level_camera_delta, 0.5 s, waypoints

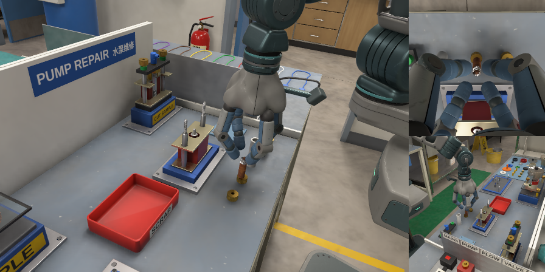R 103 326 478, 0 100 0, -94 0 -35, 25, tips 0 -22 158, 23 0 158, 0 22 158, -22 0 158. Camera 408, 4 54 84, 100 -7 0

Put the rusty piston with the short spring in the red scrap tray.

R500515500500500500499t500500500i500500500m500500500r500500500
